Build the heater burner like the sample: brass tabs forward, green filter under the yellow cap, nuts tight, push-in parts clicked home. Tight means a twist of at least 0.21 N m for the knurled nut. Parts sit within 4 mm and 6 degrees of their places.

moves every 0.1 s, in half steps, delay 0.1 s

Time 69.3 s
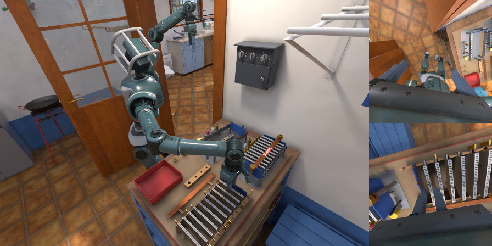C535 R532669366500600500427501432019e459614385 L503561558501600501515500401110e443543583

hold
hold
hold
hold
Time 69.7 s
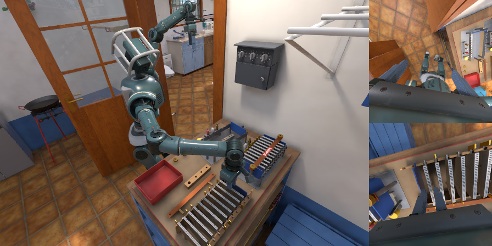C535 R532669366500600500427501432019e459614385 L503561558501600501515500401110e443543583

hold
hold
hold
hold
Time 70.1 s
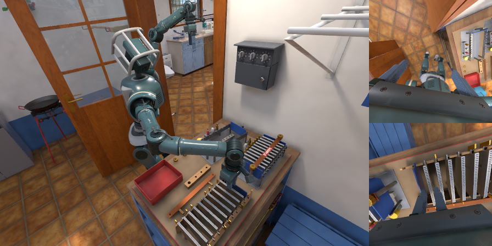C535 R532669366500600500427501432019e459614385 L503561558501600500515500401110e443543583

hold
hold
R500516500497502503500
R501530499496502504500
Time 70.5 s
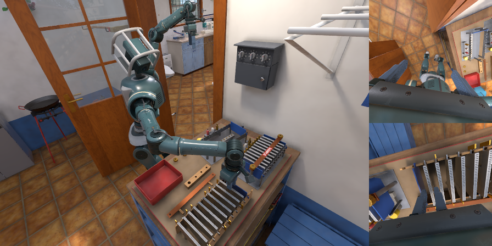C535 R532670366500600500427500432019e459614385 L503561558501600500515500401110e443543583

R501536499
R501534499
R500526500
R500514500
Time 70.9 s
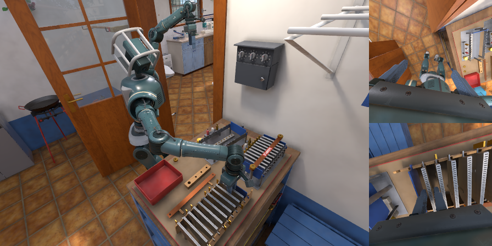C535 R532677366499600498426498432019e460615385 L503561558501600500515500401110e443543583

R500506500
hold
hold
R500500500499500499481
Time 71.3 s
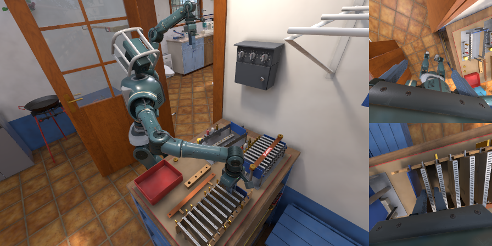C535 R532678366499600498426498432019e461615385 L503561558501600500515500401110e443543583

hold
hold
hold
hold
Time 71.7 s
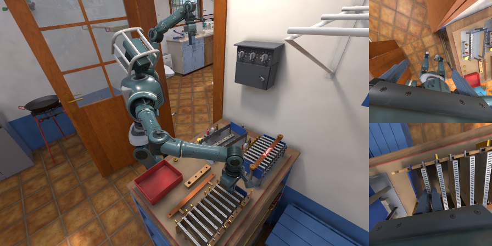C535 R532678366499600498426498432008e460615385 L503561558501600500515500401110e443543583

hold
R499476501
R499450501
R501422504
R503404511e504478504
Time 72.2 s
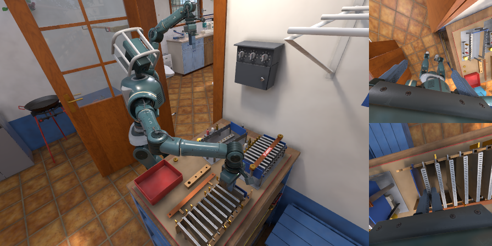C535 R532668366499600498426498432008e459614385 L503561557501600501515500401110e443543583

R508402531e510474504
R515414552501502501500
R522438576
R528462593500504500500
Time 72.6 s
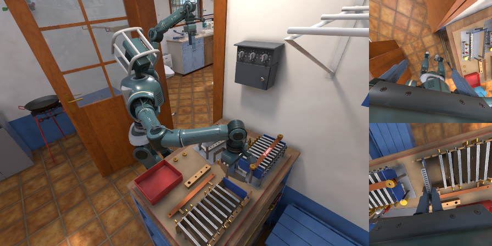C535 R535650377499600498426498433008e462609386 L503561558501600501515500401110e443542583

R531486602500504500500
R532500603500504500500
R532506606501504501500
R532506606501504501500
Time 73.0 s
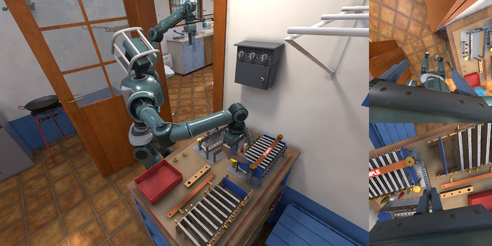C535 R541648397499600498424498436008e467608388 L503561558501600501515500401110e443542583

R532504606501504499500
R532504603501504499500
R532506603500504500500e546490536
R533506605500506500500
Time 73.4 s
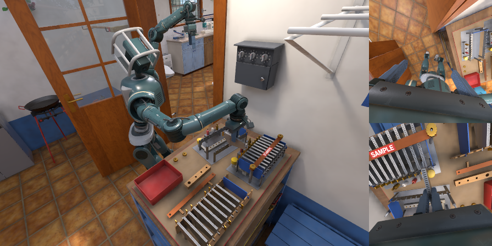C535 R548650423499600498421498438008e480607397 L503561557501600501515501401110e443542583

R532504606
R532504603501504499500
R532504603501504499500
R532506603501504499500
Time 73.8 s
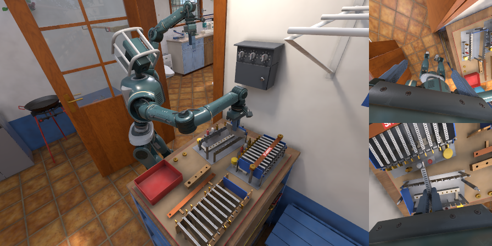C535 R554651444500600499419499441008e489606405 L503561558501600501515500401110e443542583

R531506599500504500500
R528504591500504500500
R522502571
R515502547501502499500
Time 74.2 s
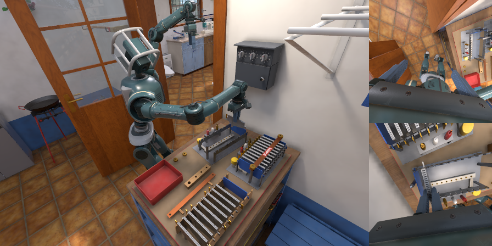C535 R561652466499600499418499443008e500606423 L503561558501600501515500401110e443542583

R506500523
R501500507
hold
hold
R501522499
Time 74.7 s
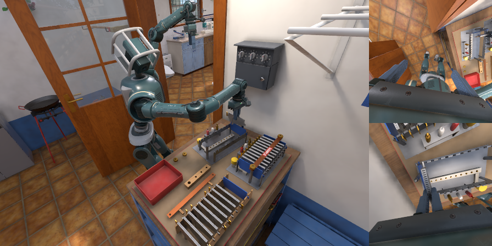C535 R561652469500600499417500444008e501606425 L503561557501600501515500401110e443542583

R503546497
R503562497
R501566499
R500560500499500499500e501520499
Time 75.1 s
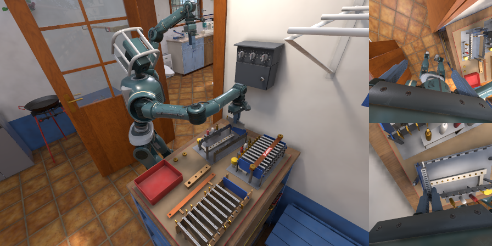C535 R562663469500600500417499444008e501612425 L503561558501600501515500401110e443542583

R500544500e499510501
R500528500500500500500
R500520500
R500510500
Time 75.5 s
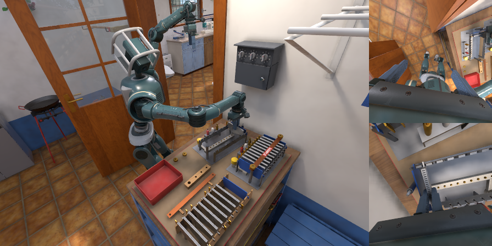C535 R562671469500600499417499444008e501613425 L503561558501600500515500401110e443542583

hold
hold
R500502500500500500510
R500502500500500500505
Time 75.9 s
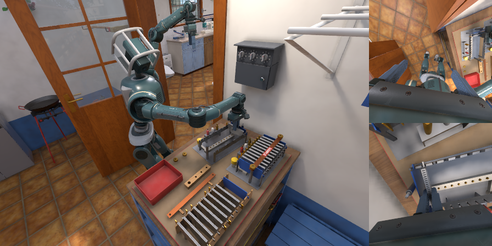C535 R562673469500600499417500444011e501614425 L503561558501600500515500401110e443542583

hold
hold
hold
hold
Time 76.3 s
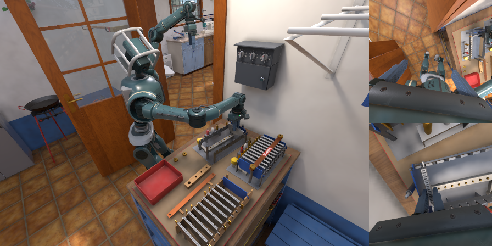C535 R562673469500600499417499444013e501614425 L503561558501600501515500401110e443542583

hold
hold
R500476500
R497450497
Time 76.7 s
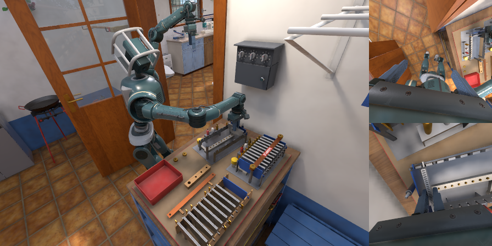C535 R562671469500600499417499444013e501613425 L503561558500600501515500401110e443542583

R493432482
R486428460500498500506
R476456433
R468490411500496500500
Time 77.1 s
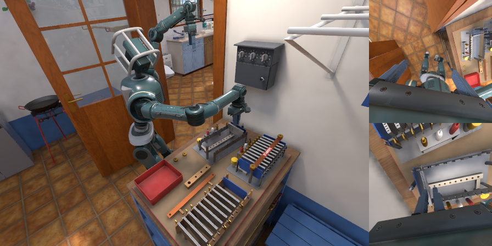C535 R559658461500600499418500443019e498608418 L503561558501600500515500401110e443542583

R465508399500496500500
R465512399501496501500
R465512399501496501500
R465512399500496500500
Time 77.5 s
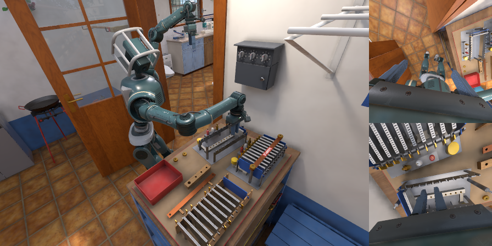C535 R552660438500600500420500440019e486610402 L503561558500600500515500401110e443542583

R465512399500496500500
R467512401500496500500
R467514401500496500500
R465514399500496500500
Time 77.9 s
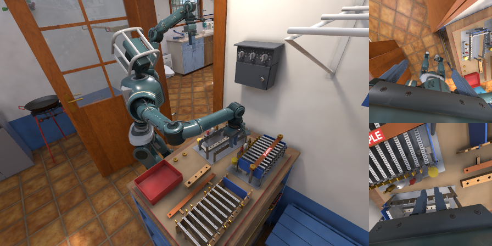C535 R545663416501600500422500438019e473612392 L503561558500600500515500401110e443542583

R465512399500496500500
R467512398500496500500
R467512401500496500500
R467512401500496500500
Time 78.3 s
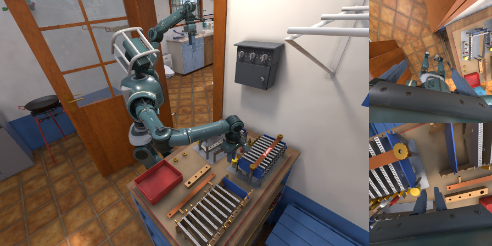C535 R537665394501600500424501435019e462613386 L503561558501600500515500401110e443542583

R467512401500496500500
R465514399500496500500
R468512405
R471510414500496500500
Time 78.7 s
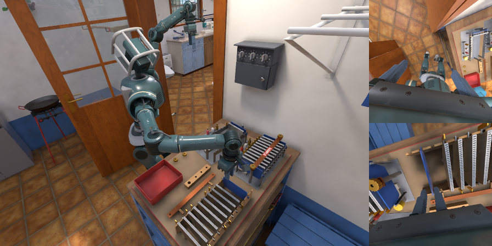C535 R530668372500600501425501433019e456614383 L503561558501600500515500401110e443542583

R478508435
R485506456
R493502476
hold
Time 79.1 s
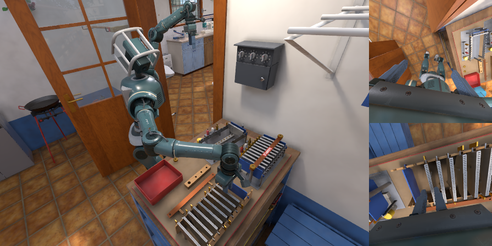C535 R527669361500600501427501432019e455614383 L503561558501600500515500401110e443542583

hold
hold
hold
R501516501496500501500
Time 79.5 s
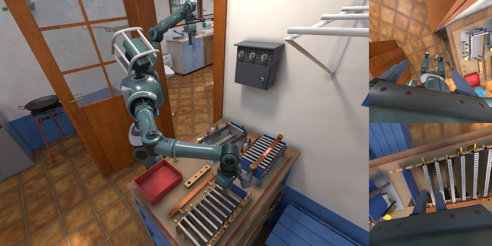C535 R527669361500600500426500432019e455614383 L503561558501600500515500401110e443542583

R501532501494500503500
R500536500
R501532499
R501526499
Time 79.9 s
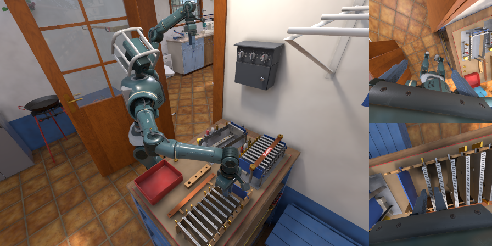C535 R527676361499600498427498432019e456615383 L503561558501600501515500401110e443542583

R500516500
hold
hold
R500500500500500500481
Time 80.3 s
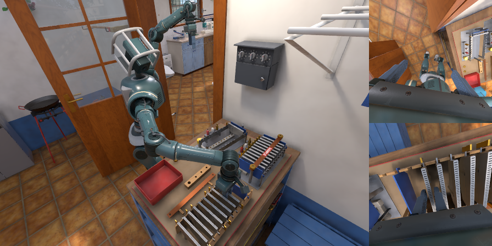C535 R527678361499600498427498432019e456615383 L503561558501600501515500401110e443542583

hold
hold
hold
hold
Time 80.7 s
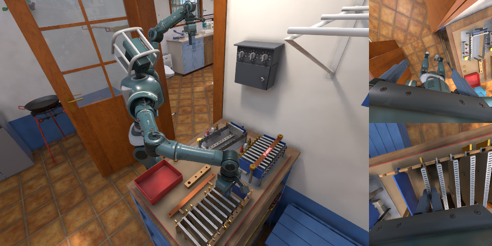C535 R527678361499600498427498432008e456615383 L503561558501600500515500401110e443542583

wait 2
R500496500
R500476500
R500450500
R500424503
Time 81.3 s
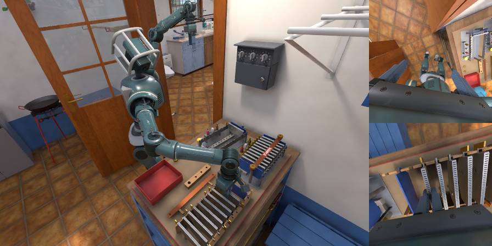C535 R527675361499600498427498432008e456615383 L503561557500600501515500401110e443542583

R501408510500508500500
R507412533500528500500e507482504
R517428557501550501500e514484506
R522458574501566501500e517488509
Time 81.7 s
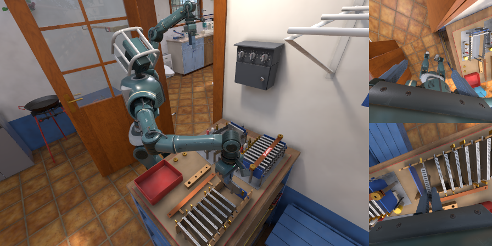C535 R528656366499600498417498444008e456612383 L503561557500600501515501401110e443542584

R525486582501574501500
R525498585501578501500
R525500585501580499500
R525500585501578499500
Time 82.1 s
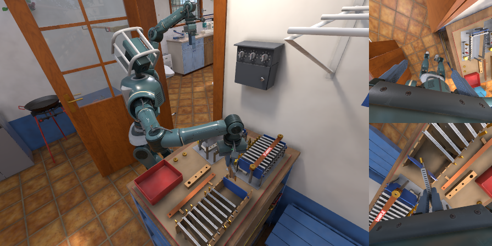C535 R534653386499600499400499504008e461611385 L503561558501600501515500401110e443542584

R526500586503578500500
R528500585501580501500
R526498586500580500500e531492517
R526498586500578500500
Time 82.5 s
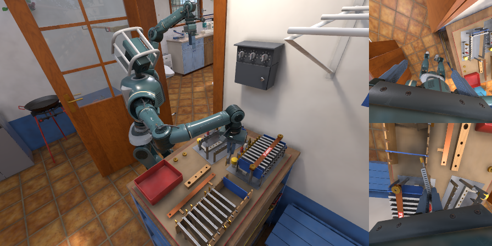C535 R540653405499600500419499559008e468610389 L503561558501600501515500401110e443542583

R526498584500578500500
R526500584500580500500
R525500585500580500500
R525500585500578500500
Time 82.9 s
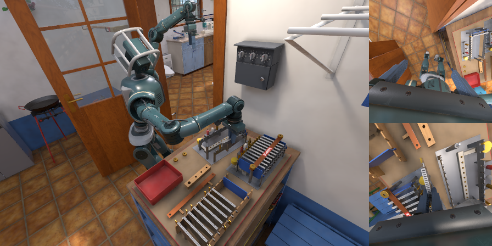C535 R545653424500600500466500594008e477609394 L503561558501600501515500401110e443543583

R526498584500578500500
R526498584500578500500
R526500584500578500500e546488544
R526500584500578500500
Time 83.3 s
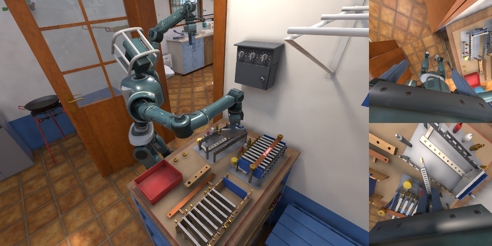C535 R550653441500600500517500599008e484609401 L503561558501600501515500401110e443543583

R526498584500580500500
R524498581499576501500
R522498574499568501500
R517500557500554500500
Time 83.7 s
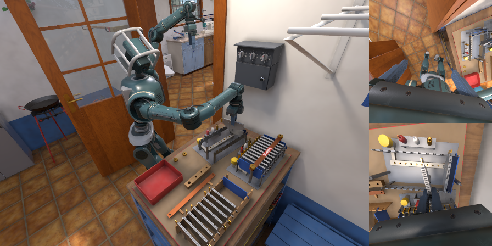C535 R555652461500600499572501569008e496606416 L503561558501600501515500401110e443542583

R511500537500536500500
R506500520500518500500
hold
hold
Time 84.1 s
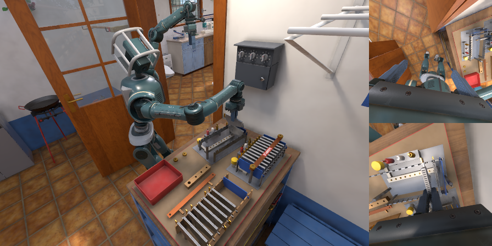C535 R557652466500600499583501556008e499606420 L503561558501600501515500401110e443542583

hold
hold
R501522499
R503546500501502499500
R503562500
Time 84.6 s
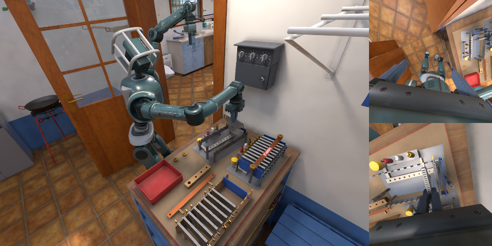C535 R557657466500600500583500556008e498608419 L503561558501600500515500401110e443542583

R501568499
R501558499
R500542500499500499500
R500530500
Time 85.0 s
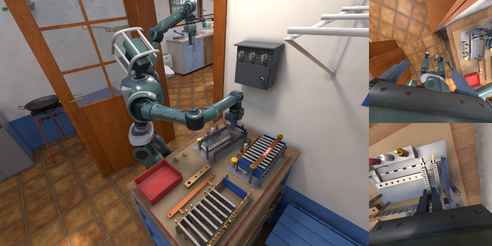C535 R557669466500600500583500556008e498613419 L503561558501600500515500401110e443542583

R501522501
R503512500
hold
hold
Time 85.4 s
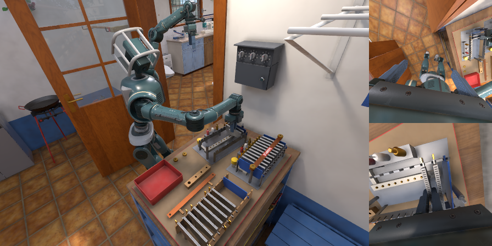C535 R557673466500600500583500556008e498615419 L503561558501600500515500401110e443542583

hold
R503500497500500500510
R503500497500500500505
hold
R501500501
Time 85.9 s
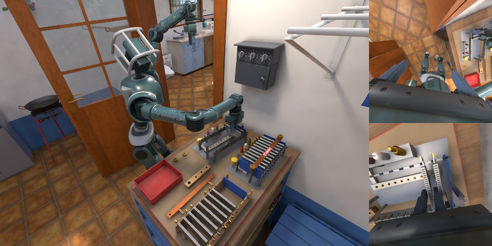C535 R557673466500600500583500556017e498615419 L503561558501600500515500401110e443542583

hold
hold
hold
hold
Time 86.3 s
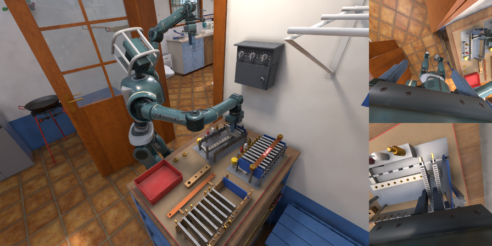C535 R557673466500600500583500556013e499615419 L503561558501600500515500401110e443542583

hold
hold
hold
R500476500
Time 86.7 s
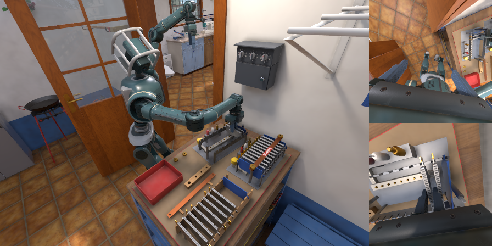C535 R557673466500600500583500556013e499615419 L503561558501600500515500401110e443542583

R499452496
R492432480
R483430460500498500506
R476456431
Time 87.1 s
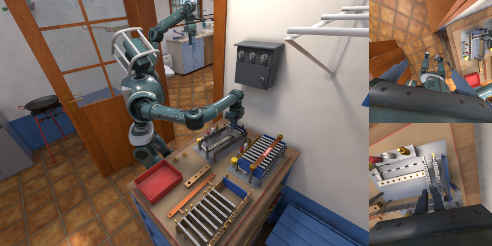C535 R557663464500600499583500556013e498611417 L503561558500600500515500401110e443542583

R468490408500496500500
R464508398e441498432
R464512398500496500500
R465512399500496500500
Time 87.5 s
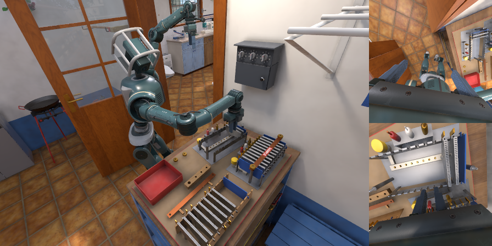C535 R550659443501600500581500558019e484609401 L503561557500600500515500401110e443543583

R467512398500496500500
R467514398500496500500
R465514399501496501500
R465512399499496501500
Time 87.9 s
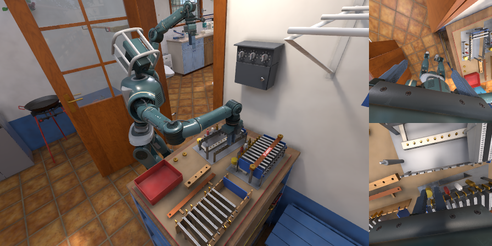C535 R543662420501600500579499561019e471612391 L503561558500600500515500401110e443543583

R465512399499496501500
R465512399500496500500
R464512398500496500500
R464512398500496500500
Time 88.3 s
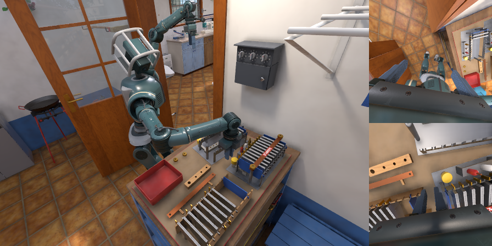C535 R535664397500600500577500563019e460613385 L503561558500600500515500401110e443543583

R467514398500496500500
R467514398500496500500
R467512401500496500500
R468512405499496499500
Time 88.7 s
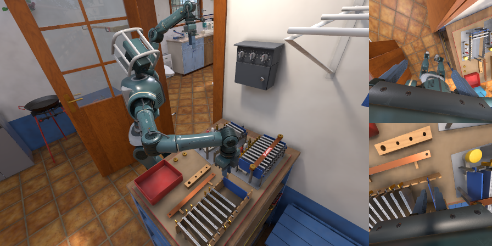C535 R528667375500600500575500566019e453614382 L503561558501600500515500401110e443543583

R469512412499496499500
R476508433
R485504456
R493502479
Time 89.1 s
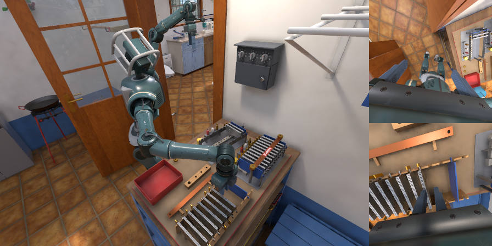C535 R522669358500600500574499568019e451614382 L503561557501600500515500401110e443543583

hold
hold
hold
R501516499500498500500
